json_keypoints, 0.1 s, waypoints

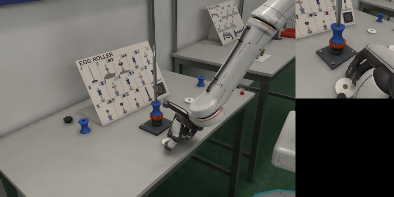R 541 252 7, 43 20 -88, 38 -92 -2, 28, tips 23 32 155, 24 100 157, 9 62 106, -14 57 94, -30 55 85. Base. Camera 99 982 617, 52 -73 -44, -83 -56 -5
{"arm": {"points": [489.9, 228.4, 112.5, 532.1, 274.2, 7.2, 550.1, 230.1, 6.1], "thumb": [23.2, 32.2, 155.5], "index": [23.5, 100.4, 156.5], "middle": [9.1, 61.9, 105.6], "ring": [-14.1, 57.3, 93.7], "little": [-30.0, 55.2, 84.5]}, "base": [0.0, 0.0, 0.000]}

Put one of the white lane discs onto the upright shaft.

{"arm": {"points": [489.7, 228.1, 109.6, 532.5, 272.5, 4.4, 549.2, 232.3, 3.2], "thumb": [23.2, 33.4, 155.1], "index": [23.5, 95.4, 156.5], "middle": [9.2, 61.9, 105.7], "ring": [-14.2, 57.3, 93.4], "little": [-29.5, 55.6, 83.9]}, "base": [0.6, 0.3, 0.000]}
